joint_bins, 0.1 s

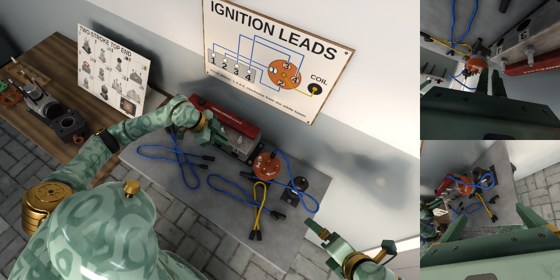R joints 6 70 23 125 -112 94 12, 433 -337 210, 42 48 -77, -4 -84 -55, 110. L joints 63 28 -44 103 -141 92 145, 561 55 161, 31 -59 -75, 89 46 0, 10. Torso joints 269. Base. Camera 160 -168 948, 41 29 -86, 56 -83 -1

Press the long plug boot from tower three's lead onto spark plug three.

128 128 128 128 128 128 128 255 134 128 121 124 134 127 104 28 128 128 128 128
